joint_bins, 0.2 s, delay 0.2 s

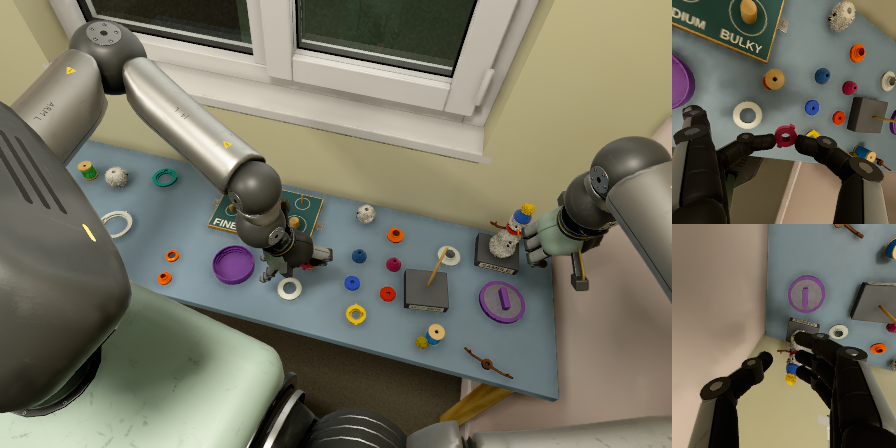R joints 125 64 -122 104 -75 -6 14, 578 -439 255, 35 -15 -93, -35 89 -28, 25, tips 0 -22 145, 23 20 147, 0 20 147, -23 20 147. L joints 98 13 -108 123 -69 -24 -48, 427 -18 123, 32 -16 -93, 37 -89 28, 19, tips 0 20 129, 23 -92 138, 0 -16 130, -23 -92 138. Torso joints 695. Camera 50 -213 874, 54 20 -82, 40 -91 5

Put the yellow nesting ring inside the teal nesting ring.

128 128 128 128 128 128 128 52 128 128 128 128 128 128 128 128 128 128 128 128 133 106 125 102 134 152 150 8 128 128 128 128 128 128 128 128 128 128 128 128 128
